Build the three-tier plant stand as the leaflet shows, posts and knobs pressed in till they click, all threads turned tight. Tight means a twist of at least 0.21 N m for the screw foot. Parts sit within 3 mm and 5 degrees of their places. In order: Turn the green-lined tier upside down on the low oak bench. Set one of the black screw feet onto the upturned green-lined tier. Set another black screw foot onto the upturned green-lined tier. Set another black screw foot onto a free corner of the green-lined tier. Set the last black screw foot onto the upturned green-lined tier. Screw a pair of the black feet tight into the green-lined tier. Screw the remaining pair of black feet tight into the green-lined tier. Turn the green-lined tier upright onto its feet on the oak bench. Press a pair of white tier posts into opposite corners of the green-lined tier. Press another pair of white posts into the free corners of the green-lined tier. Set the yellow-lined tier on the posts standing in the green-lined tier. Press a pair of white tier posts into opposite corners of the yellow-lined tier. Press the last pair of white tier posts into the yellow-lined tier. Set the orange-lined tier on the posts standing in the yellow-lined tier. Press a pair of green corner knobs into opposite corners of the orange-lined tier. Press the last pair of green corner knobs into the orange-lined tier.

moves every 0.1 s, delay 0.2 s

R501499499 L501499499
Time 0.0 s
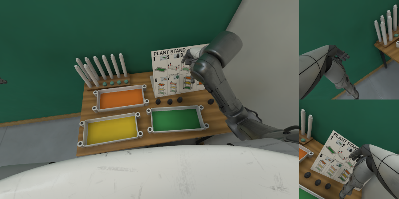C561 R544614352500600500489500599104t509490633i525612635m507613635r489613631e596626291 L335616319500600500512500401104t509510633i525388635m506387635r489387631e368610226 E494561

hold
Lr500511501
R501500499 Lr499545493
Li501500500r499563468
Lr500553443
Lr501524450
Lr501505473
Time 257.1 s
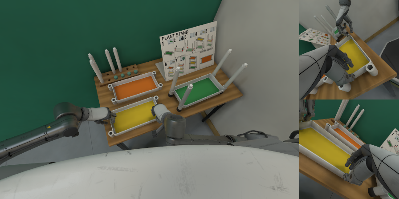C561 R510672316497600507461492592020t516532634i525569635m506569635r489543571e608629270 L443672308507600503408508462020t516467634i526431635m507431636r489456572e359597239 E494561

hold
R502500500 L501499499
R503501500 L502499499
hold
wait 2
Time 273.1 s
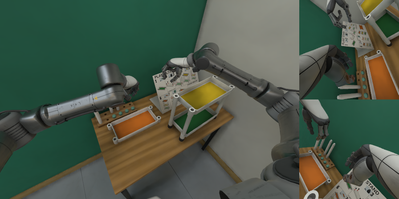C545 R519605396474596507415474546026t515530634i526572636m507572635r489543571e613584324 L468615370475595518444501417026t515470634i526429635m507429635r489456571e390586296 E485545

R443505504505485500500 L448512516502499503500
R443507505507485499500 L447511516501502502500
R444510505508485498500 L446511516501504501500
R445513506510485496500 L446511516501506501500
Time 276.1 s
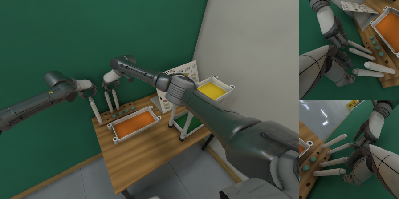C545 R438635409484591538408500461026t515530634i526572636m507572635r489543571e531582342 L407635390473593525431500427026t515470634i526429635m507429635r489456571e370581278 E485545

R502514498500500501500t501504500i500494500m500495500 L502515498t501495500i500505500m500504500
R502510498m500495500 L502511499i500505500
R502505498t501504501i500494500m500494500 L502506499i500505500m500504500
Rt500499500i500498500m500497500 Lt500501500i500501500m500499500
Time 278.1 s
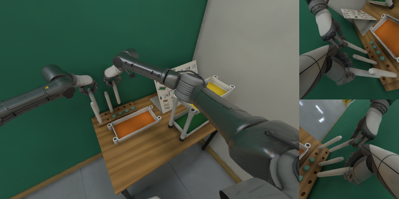C545 R445620408489592539403499475014t516535633i526565635m506566635r489546561e546579346 L414621388476593529424500435015t516465633i526434635m507433635r489454560e368570280 E485545

R530448497499519500500t501525491 L535451490499515500500t502475491i497513496
R530449497499519500500t501525490 L535452491499515500500t502474490i497514495m500513494
R533450497499519500500t501525490 L536451491499515500500t502474490
R536452496499519500500t501525490 L537451491499515499500t502474490
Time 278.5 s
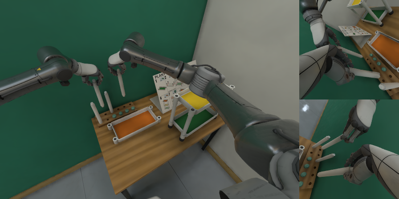C545 R457599408499592539400499501014t516535634i526565635m506566635r489547561e558572348 L428602385482593532412500452015t516464634i525435635m506433635r489453560e369559284 E485545

R541456496499518500500t501525491 L538453490499515499500t502474490e515473518
R544460496499518500500t501525491 L539455491499514500500t502474490
R548466496499517500500t501525491 L541457491499513500500t502474490
R551470495499516500500t501525490 L544460492499513500500t501477492i498512496m499511496
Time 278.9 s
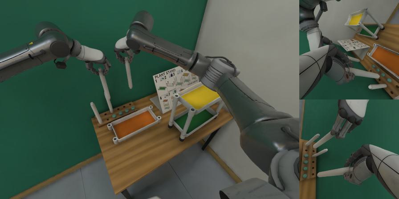C545 R473580406509592538404498527014t516535633i526565635m506566635r489547561e568565349 L443583382489593535404500472015t516465634i526435635m507433635r489453560e375548290 E485545

R554477495499515500500t501525490 L548466492499512500500t500482494i498509497m499509497
R557481495499514499500t501525490 L551470492499510499500t500482494
R559487495498512499500t501525491 L553475492499508499500t500482494
R559491495498511499500t500525491 L555479492500508500500t500482494e535486522
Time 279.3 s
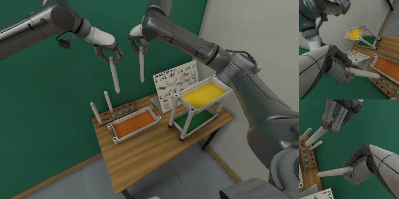C545 R494569405516592535412497548014t516535633i526565635m506566635r489547561e583561346 L462568379495594535401499489015t516465634i525435635m506433635r489453560e385541299 E485545

R559494495499510500500t500525491 L556485493500506500500t500482494m500509496e537488521
R559496494499510500500t500525490 L557489493500505499500t500482494e540491521
R559498494499510499500t500525490 L558495494500504499500t500481494i499510497m500510496e541495519
R559497495499510499500t500525490 L558498495t500482494m500509496
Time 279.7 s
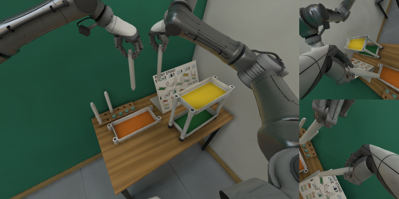C545 R518566403521593531421498561014t516535634i526565635m506566635r489547561e600560339 L485561377499594534400499499015t516465634i525434635m506433635r489453560e399536308 E485545

R558497494499510500500t500525490 L557501495500501499500t500481493m500510496
R558496494499510500500t500525491 L557501494500501499500t500478492i498511496m500511495
R558496494499510499500t500525491e534490471 L557502494500502500500t501475490i497512495m500512494
R558496494499510499500t500525491e533488469 L557502494t501474490i497513495m500513494
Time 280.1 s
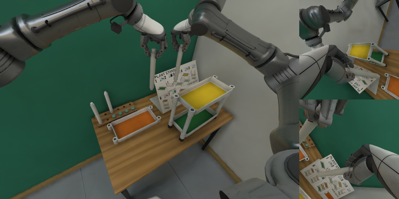C545 R542565402525593527430498572014t516535633i526565635m506566635r489547561e616557328 L509560376500594533400500502015t516465634i526435635m506433635r489453560e416534314 E485545

R558496494500509500500t500525490e531487468 L552503495500501499500t501474490
R558496494500509500500t500525490 L544506496t501474490
R557495494499510499500t500525490 L526509497t501474490
R557496494499510499500t500525490 L510515497t501474490
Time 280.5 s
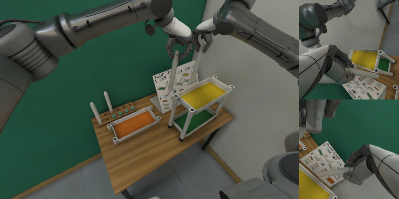C545 R563565400528593523439499579014t516535634i526565635m506566635r489547561e627553318 L529562374501595532400499504015t516465634i525435635m507433635r489453560e430533317 E485545

R556496494500510500500t500525490 L499510499t501474490
R557496494500510500500t500525491 L498504499t501474490
R559496493500510499500t499525491 Lt501474490
R559496494500509499500t499525491 Lt501474490
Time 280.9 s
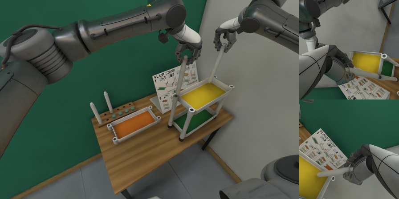C545 R590564399530594518452499588014t516535633i526565635m506566635r489547561e639544300 L536567374501595533400500504015t516465634i525435635m507433635r489453560e436536318 E485545

R554498494500509500500t499525490 Lt501474490
R545501495499508500500t499525490i497486495 Lt501474490
R527508496t499525490e502486486 Lt501474490
R511513497500502499500t499525490e501495493 Lt501474490
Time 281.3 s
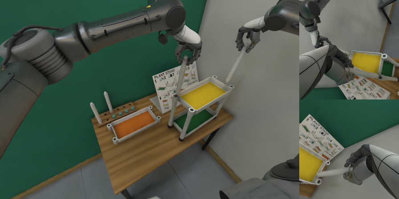C545 R611563398532594514462500593014t516535634i526565635m506566635r489547561e642536290 L536567374502594533400500504015t516465634i525435635m507433635r489453560e435536318 E485545

R502511497t499525490e501502498 Lt501474490
Rt499525491e501505501 L499498498t501474490
Rt499525491 Lt501474490
Rt499525491 Lt501474490
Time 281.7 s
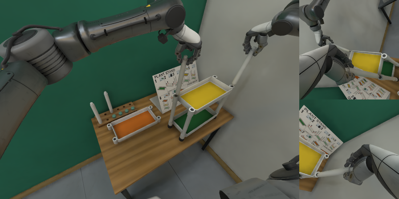C545 R618567397533594512466500594014t516535633i526565635m506566635r489547561e643531286 L536567374502594533400500504015t516465634i525435635m507433635r489453560e435536318 E485545

Rt499525490 Lt501474490
Rt499525490 Lt501474490
R500499497t499525490 L498499498t501474490i498512496
R500498496t499525490 L497499498t500474490
R500498496t498525490 Lt500474490
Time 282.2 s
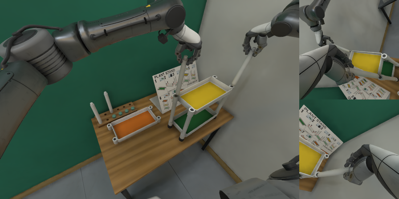C545 R618567397533594511466500594014t516535634i526565635m506566635r489547561e643531286 L536567374502594533400500504015t516465634i525435635m507433635r489453560e435536318 E485545

Rt498525490 Lt500474490
Rt498525490 Lt500474490
Rt498525490 Lt500474490
R499499497501500500500t498525490e501507502 L499499498t500474490
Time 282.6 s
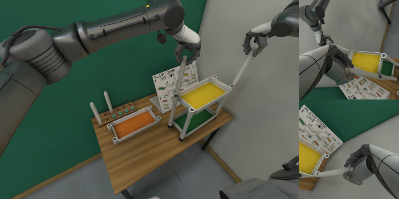C545 R618567397533594511466501594014t516535633i526565635m506566635r489547561e643530286 L535567374502594533400500504015t516465634i526435635m507433635r489453560e435536318 E485545

R498499496503500500500t498525490e502507499 L498500496t500474490
R497500495t498525490e503510498 L497502496t500474490
R498503495t498525490e503514501 L498504497t500474490
R499504496t498525490e502513503 L499505498500501500500t500474490
R500506497t498525490e502510501 L499505499t500474490
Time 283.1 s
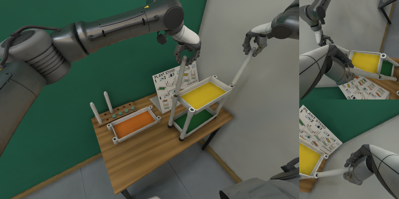C545 R618567397533593514466498594014t516535633i526565635m506566635r489547561e644531285 L535567374502594533400500504015t516465634i526435635m507433635r489453560e434536318 E485545

R500505498t498525490 L499505498t500474490
R499504497t498525490 L499505498t500474490
R499502497t497525490 L499504498t500474490
R500501497t497525490 Lt500474490
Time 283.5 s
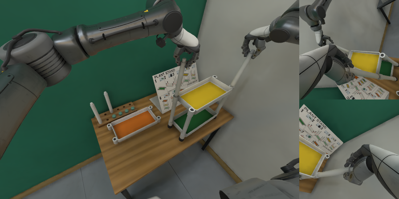C545 R618570396533593514466498594014t516535633i526565635m506566635r489547561e644535285 L535570374502594533400500505015t516465634i526435635m507433635r489453560e434538318 E485545

Rt497525490i497485494 Lt500474490
Rt497525490 Lt500474490
Rt497525490 Lt500474490
R499500497t498530487i497483493m500486494 L499500499t501469486i497515494m499515493
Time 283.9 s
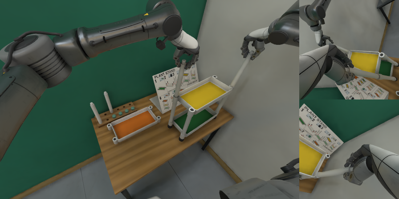C545 R618571396533593514466498594014t516535633i526565635m506566635r489547561e645536285 L535571374502594533400500505015t516465634i526435635m507433635r489453560e434539319 E485545

R499504497t498531487 L498503501t502468486
R500507497t498531487 L497506501t502468486m498516493
R500508498t498531486 L498508500t502468486e501501500
R500509498t498531486i495483493 L499509499t500474490i498512496m499513495e501502500
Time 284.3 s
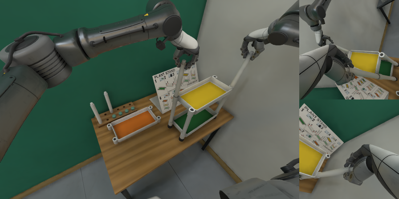C545 R618573396533593514466498594014t516535633i527564635m508566635r489547561e645537285 L535572374502594533400500505014t516464634i526435635m507433635r489453560e434539319 E485545

R500513498500500500500t498531487 L499512499t500475490e502507501
R501516499t498531487 L500515501t501471488i498514495m500514494
R502518500t503532487i497483494m498484493 L500518502t504468486i497516494m500515493
R503519501t503532487 L500516503t503468486i497513495m500517492
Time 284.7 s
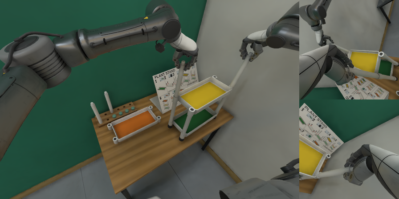C545 R618574397534593516466497594014t516535633i525565635m508566635r489547561e646538287 L535574375502594534400501505014t516464634i526436635m506433635r489453560e434540320 E485545

R502518500t504532487 Lt502473488i499504499m500523489
Rt504532486 L500502501t501482492i498509497m500507498
Rt504532486 Lt501482492i498511496
Rt504532486 Lt501481490i497513494
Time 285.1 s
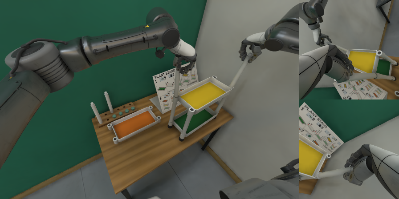C545 R618575398534593516466496594014t516534633i525564635m506565634r489547561e646539286 L535579375502594533400500505000t519450630i525441634m506447629r489453560e434543320 E485545

Rt504532486 Lt498509504i500498501m500490505r500504511
Rt504532487 Lt499506504i500501501
R502514498t504532487 Lt499505504i501501502r500502509
Rt504532487 L500502500t500502503i500503501
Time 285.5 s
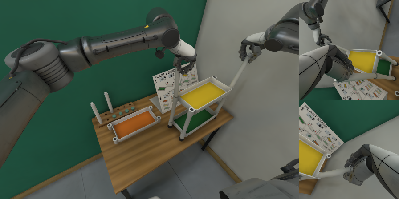C545 R618575398534593516466496594014t516534633i525564635m506565634r489547561e646539287 L535579375502594533400500505000t518452631i525441634m507442632r489456566e434543320 E485545

Rt504532486 L500505500t500501501i500504500
Rt504532486 L500507501t501489496i498508497m500507498r500500499
Rt504532486 Lt503476488i496514493m499514494r500500497
Rt504532487 Lt504469483i495518491m499517492r500500497
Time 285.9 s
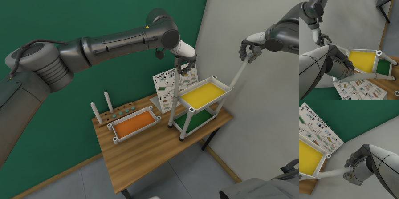C545 R618575398534593516466496594014t516534633i525564635m506565634r489547561e646539286 L535580375502594533400500505000t518453634i526442636m507436635r489456571e434544320 E485545

Rt504532487 Lt503471484m499511494r500500497
R500500500500500500500t504532487 L500500500t504480490i497516494m500505498r500500497
Rt504532486 Lt502489494i499512495m500500501r500500497
Rt504532487 Lt500498498i500507497m501496502r500500497
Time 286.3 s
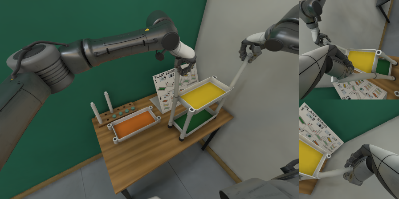C545 R618575397534593516466496594014t516534633i525564635m506565634r489547561e646539286 L535581375502594533400500505000t519447632i525440636m506447631r489456567e434544320 E485545

Rt504532486 Lt499505501i499503499m500493503r500499497
Rt504532486 Li499502500r500499497
Rt504532486 Lt499503501r500499498
Rt503531487i497484494 Lt500501500r500499500
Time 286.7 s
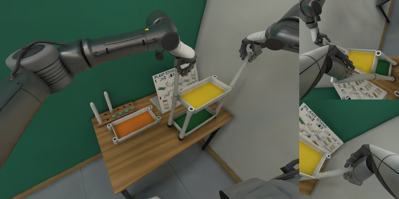C545 R617574397533593516466496594014t516534633i525564635m506565635r489547561e645538285 L535580375502594533400500505000t518451632i527441636m506443633r489456564e433543319 E485545

Rt503530488i497485494m500486493 L502499496r500500502
Rt503529488i498486494m500487493 L505498492
R501501496499500500500t503528489 L507495490t499504501i500498500m500497501
R502501495498500500500t503528490m500487494 L506492491t498513501i501490500m501491501r500502503
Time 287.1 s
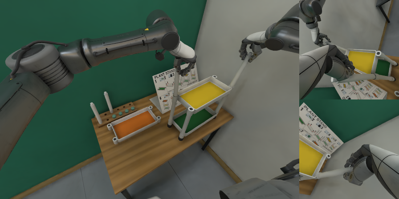C545 R617574397533593516466496594014t516534633i525564635m506565635r489547561e645538285 L535580374502594533400500505000t518453633i526442636m506440634r489455563e433543319 E485545

R502501496498500499500t503527490i497487495 L504484493t497519501i500486500m501487501r500501506
Rt503527490m500488494 L502475496t497516500i500486500r500501506
R500501497t503526490 L501469498i499492500m500494500r500500504
Rt503526490 L500468499
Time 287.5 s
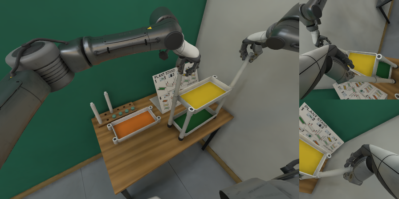C545 R618574396534593514467498594014t516534633i526564635m506565635r489547561e645537285 L538576371502594533400500505021t516468634i527431636m507430635r489456568e435540319 E485545

Rt503526490 L497471502498500500500
Rt503526490 L492477506495500500500t500499501
Rt503526490 L487485512493500501500
Rt503526490 L484492515491500501500
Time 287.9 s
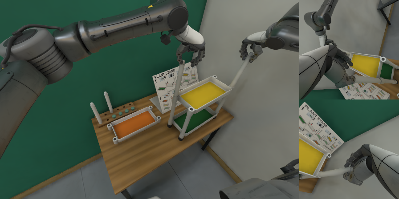C545 R618574396534593514467498594014t516535633i526564635m506565634r489547561e645538285 L537564372502595531400500505031t515473633i526426636m507426635r489457571e437534318 E485545

Rt503526490 L485496514491500501500
Rt503526490 L489498510493500500500
Rt503526490 L494498505
Rt503526490
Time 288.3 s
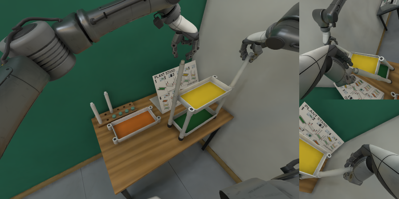C545 R618574396534593514467498594014t516535633i526564635m506565634r489547561e645537285 L532561377501598521400500505030t515472634i526426636m507426635r489457571e440533318 E485545

Rt503526490
Rt503526490
Rt503526490 L500500498
Rt503526490 L504503495
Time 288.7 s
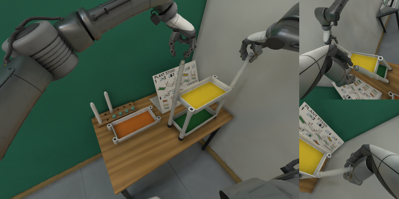C545 R618574396534593514467498594014t516535633i526564635m506565634r489547561e645537285 L531561378501598518400500505030t515472634i526426636m507426635r489457571e441532318 E485545

Rt503526490 L509507492
Rt503526490 L509511492e505503501
Rt503526490 L506515494
Rt504526490 L502517497500500500500
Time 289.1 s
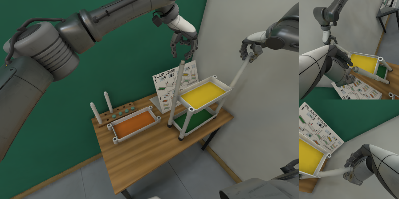C545 R618574396534593514467498594014t516535633i526564635m506565634r489547561e645537285 L533563377501598518400500505030t515472634i526426636m507426635r489457571e441533318 E485545

Rt504526490 L500518498t500498500i500504500m500501500
Rt504526490 L499516498t501495500i500507499m500505500
Rt504526490 L500513498t501495500i500507499
Rt504526490 L499507498t501495500i500506500m500505500
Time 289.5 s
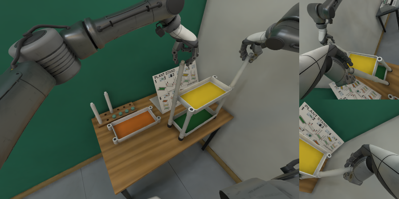C545 R618575396534593514467498594014t516535633i526564635m506565634r489547561e645538285 L534571376501598517400500505028t515471634i526428636m507427635r489457571e440538319 E485545

Rt504526490 Lt501495500i500505500m500505500
Rt504526490 L499500499t500500499i500505500m500505500
Rt504526490 Lt500495498i499502499m500502499
Lt502483495i498506498m499505497r500500498
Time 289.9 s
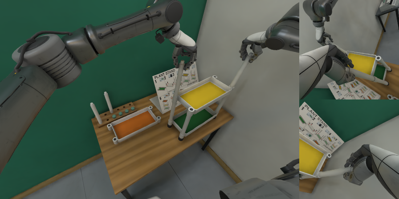C545 R618575396534593514467498594014t516535633i526564635m506565634r489547561e645538285 L534573376501598518400500505017t516467635i526435636m507432636r489457571e440539319 E485545

Lt503472490i498510496m499509495r500500497
Lt503471489i498513495m499512494r500500497
Lt503473489i497514494m500513494r500500497
Lt502474490i497514495r500500497
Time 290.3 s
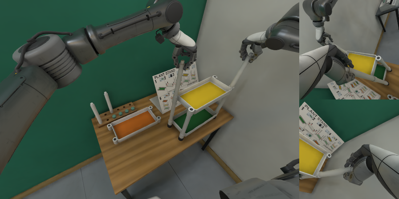C545 R618575396534593514467498594014t516535633i526564635m506565634r489547561e645538285 L534574376501598518400500505014t516464634i526435635m506433635r489456569e440539319 E485545

Lt502474490r500500497
Lt502474490r500500497
Lt502474490r500499497
Rt505529488i497485494m500486493 L499500498t503471488i497515494m499515494r500499497
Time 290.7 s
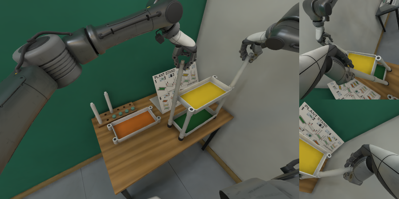C545 R618575396534593514467498594014t516535633i526564635m506565634r489547561e645538285 L534574376501598517400500505014t516464634i526436635m507433635r489456565e440539319 E485545

Rt505532487i497484494m500485493 L499503498t503468486i497516493m499516493
R501501498t505532486m499484493 L499507499t503468486r500499498
Rt505532486 L499510499t503468486
Rt505532486m499484492 L500513499t503468486i496515494r499499499
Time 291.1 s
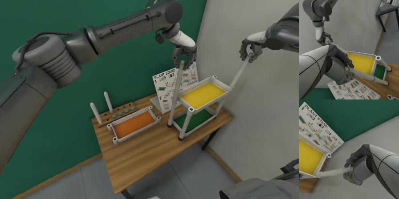C545 R618575396534593514467498594014t516535633i526564635m507565635r489547561e645538285 L534574376501598518400500505013t516464634i527437635m506433635r489455562e440540319 E485545

Rt505532486i497483493 L500516499t504467486r499499499
L500518500t504468486
L499517500t504467485
Lt504467485
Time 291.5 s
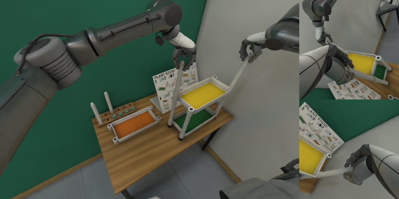C545 R618575397534593514466498594014t516535633i526564635m506565635r489547561e645538286 L534575377502598518400501505012t516464634i526437634m506433634r489454560e440541320 E485545

Lt504467486
Lt504468486
Lt504468486
R500498499 L500509500t504468486
R500494499 L500503500t504467486
R500493499 L500498500t504467485
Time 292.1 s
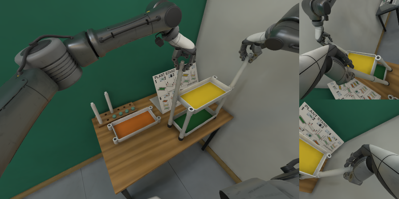C545 R618575397534593514467498594014t516535633i527564635m506565635r489547561e645538286 L534575377502598518400501505012t516464633i526437634m506433634r488454560e440541320 E485545

L499494499t504467485
R500495497 L499493498t504467485
Lt504468486
Lt504468486
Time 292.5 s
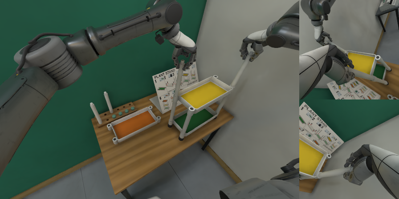C545 R618573396534593514467498594014t516535633i527564635m506565635r489547561e645537285 L534574376501598517400500505012t516464634i526437635m506433635r488454560e440540319 E485545

Lt504468486
L499499498t504468486
Rt505526490i496486495m500487494 Lt503474489i497512495m500513494
R499502497t502510497i499495498m500495498 L499501498t501490497i499505498m500505498
R499504497t500499500i501500500m499500500 L499504498t500501500i500499500m500500501
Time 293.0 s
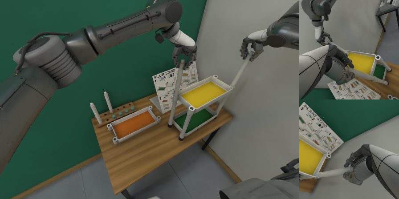C545 R618573396534593514467498594014t516535633i527564635m506565635r489547561e645537285 L534574376501598517400500505012t516463634i526437635m506433635r488454560e440540319 E485545

Ri501500500m500501500 Lm500499500
Ri500501500 Li500499500
Rt500500499m500501500 Lt500500499i500499500m500499499
Rt500499500i500503500m500502500 L499499499t500502500i500498500m500498500
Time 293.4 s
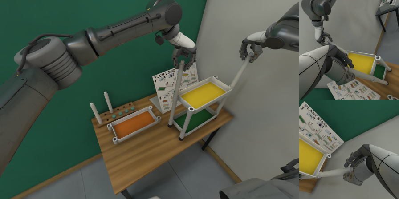C545 R618575397534593514466498594018t516532634i527566635m506567635r489547561e645537285 L534575376501598518400500505017t516466634i527435635m506430635r488454560e440540319 E485545

R499491498t500497500i500504500m500504500 L499491498t499504500i500496500m500496500
R499482497 L499482498i500496500e506487499
R500473497m500501500 L499474498m500499500
R500471496 L499471498i499498500r500502504
R500474497t500501500i500501500r500498504 L499474498t500501500m501502500r500501506
